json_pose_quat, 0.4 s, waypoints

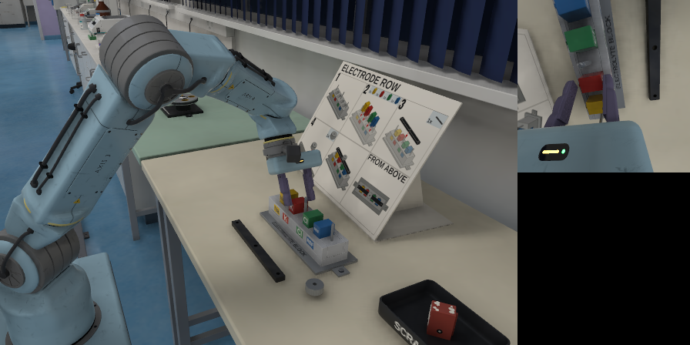R 522 -73 74, -1 -45 -89, -100 0 1, 41. Base. Camera 153 -728 484, 38 82 -43, 91 -42 -1
{"arm": {"position": [0.522, -0.073, 0.074], "rotation": [0.166, 0.688, -0.688, 0.161], "gripper": 0.041}, "base": [0.000, 0.000, 0.000]}

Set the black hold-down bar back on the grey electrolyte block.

{"arm": {"position": [0.498, -0.081, 0.114], "rotation": [0.128, 0.696, -0.696, 0.124], "gripper": 0.036}}
